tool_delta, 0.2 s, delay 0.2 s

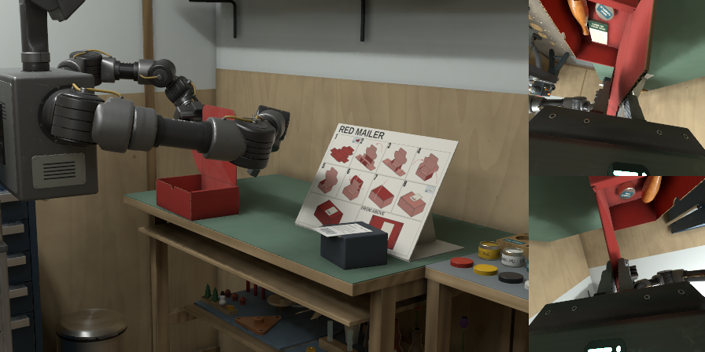R -95 354 2214, -52 34 79, -84 0 -55, 7. L -175 333 2342, 43 62 -66, 84 0 54, 24. Base. Camera 530, 0 19 98, 100 0 0

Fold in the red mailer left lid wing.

R500500500500500500493 L501502449500500500540 B500500500
